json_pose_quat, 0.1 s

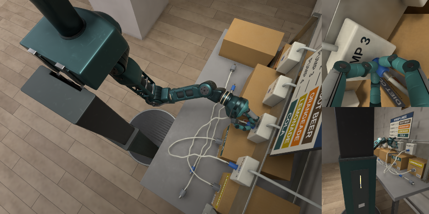R 184 -534 257, -15 -82 -56, 0 56 -83, 8, tips 0 -3 144, 14 8 150, -16 9 151. Base. Camera -120 -365 1028, 23 26 -94, 50 -86 -11
{"arm": {"position": [0.184, -0.534, 0.257], "rotation": [0.068, -0.033, -0.882, 0.465], "gripper": 0.008, "thumb": [0.000, -0.003, 0.144], "index": [0.014, 0.008, 0.150], "middle": [-0.016, 0.009, 0.151]}, "base": [0.000, 0.000, 0.000]}

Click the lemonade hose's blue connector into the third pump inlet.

{"arm": {"position": [0.184, -0.536, 0.254], "rotation": [0.069, -0.034, -0.881, 0.467], "gripper": 0.022, "thumb": [0.000, 0.010, 0.134], "index": [-0.021, -0.012, 0.120], "middle": [0.021, -0.012, 0.121]}}
